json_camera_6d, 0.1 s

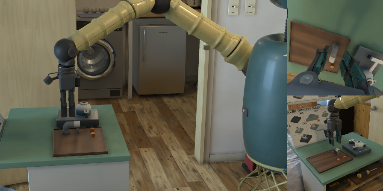R -286 55 1810, -2 96 30, -18 -29 94, 42. Camera 683, 1 -96 -29
{"arm": {"position": [-0.286, 0.055, 1.810], "rotation": [-0.983, 0.040, -0.178, -0.182, -0.293, 0.939], "gripper": 0.042}}

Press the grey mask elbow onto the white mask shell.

{"arm": {"position": [-0.288, 0.065, 1.811], "rotation": [-0.983, 0.037, -0.179, -0.182, -0.291, 0.939], "gripper": 0.042}}
